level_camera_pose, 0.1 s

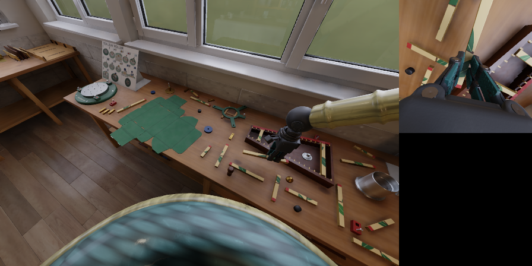R 342 566 348, 0 100 -1, 27 1 96, 16. Base. Head 15 49. Camera 1393, 0 76 65, 100 0 0
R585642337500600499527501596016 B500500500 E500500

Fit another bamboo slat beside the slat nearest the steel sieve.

R598640340500600499502501600010
